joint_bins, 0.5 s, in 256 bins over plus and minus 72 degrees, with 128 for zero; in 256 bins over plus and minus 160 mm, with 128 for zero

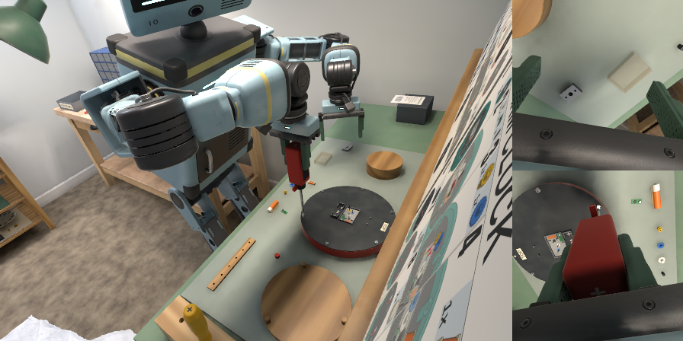R joints 121 25 -98 115 -79 84 2, 379 -65 229, 0 -3 -100, -100 5 0, 42. L joints 83 60 -75 130 77 -93 6, 358 248 129, 1 -1 -100, -88 -47 0, 110. Torso joints 477. Base. Camera 722 -583 651, -56 60 -57, 80 58 -18

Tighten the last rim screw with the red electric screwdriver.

125 128 126 128 124 126 129 73 128 128 128 128 128 128 128 254 128 128 128 128
